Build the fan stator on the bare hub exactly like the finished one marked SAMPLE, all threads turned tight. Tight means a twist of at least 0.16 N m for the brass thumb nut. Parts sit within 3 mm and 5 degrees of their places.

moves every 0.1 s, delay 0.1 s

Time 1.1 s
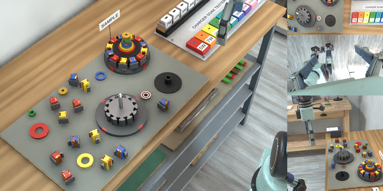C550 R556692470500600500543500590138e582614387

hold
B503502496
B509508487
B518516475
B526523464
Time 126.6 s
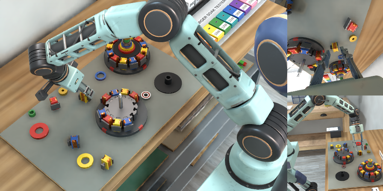C550 R450755469520592533414501550038e511647432

R500494504477501514500
R500499502487500508500
R500502501495500503500
R499503500
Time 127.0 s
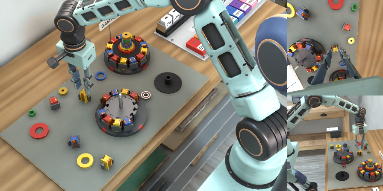C550 R451752470501600501414500551030e526645445

R500502501
hold
hold
hold
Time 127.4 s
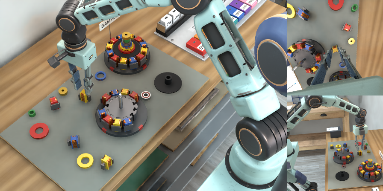C550 R451753470501600500414500551030e526645446

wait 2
R500505500
R500509500499499500500
R500511500e500506507
R500509500500500500500
R501506500
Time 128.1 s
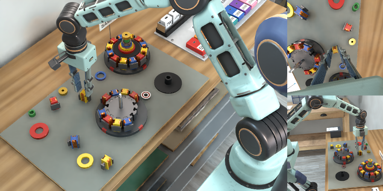C550 R451756470501600500413501550030e525647447

R500503500
hold
hold
R500500500500500500470
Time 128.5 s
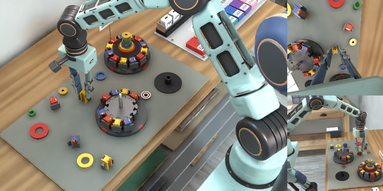C550 R451758470501600500414501550030e525647448

hold
hold
hold
hold
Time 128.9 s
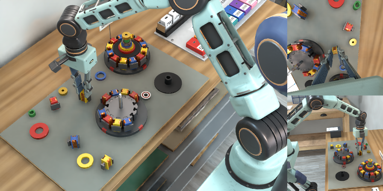C550 R451758470501600500414501550020e525647448

hold
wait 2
R501495500
R501489499500499500500
R504480496500497500500
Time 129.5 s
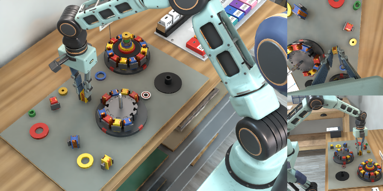C550 R451757470501600500414501550019e525647448

R508473492500495500500
R514470486500491500500
R519472482500488500500
R521481480500486499500
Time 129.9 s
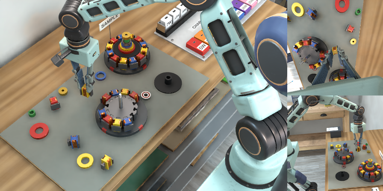C550 R454747467500600500410500543019e531640444

R521490480499486499500
R518497483499488499500
R515500486499490500500
R510504490500493500500
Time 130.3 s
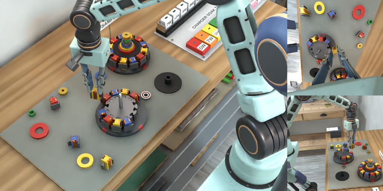C550 R463741459501600500403500524019e539632439

R505508495
R502509499500499499500
R500508500
hold
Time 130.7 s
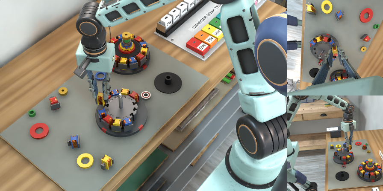C550 R466744456501600500402501518019e540631439

R500501500
hold
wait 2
R500500500
R500502501499500500500
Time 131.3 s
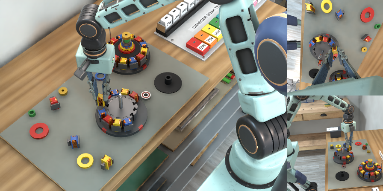C550 R466745456501600500402501518019e540632439

R500504501
R500505501
R500505500
R500505500
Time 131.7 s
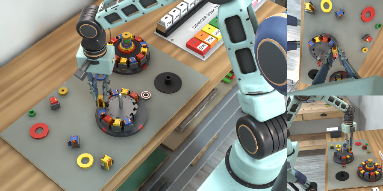C550 R466747456501600499402501518019e539633440

R500505500
R500506500
R500506500
R500506500
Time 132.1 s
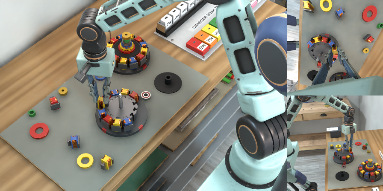C550 R466750456501600499402501518019e538634441

R500505500
R500505500
R501505500
R501506500
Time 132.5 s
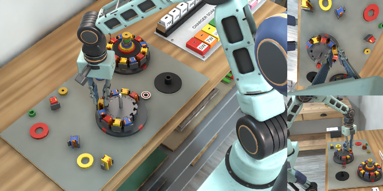C550 R466752456501600499402501518019e538635442

R500505500
R500506500
R500504500
R500502500
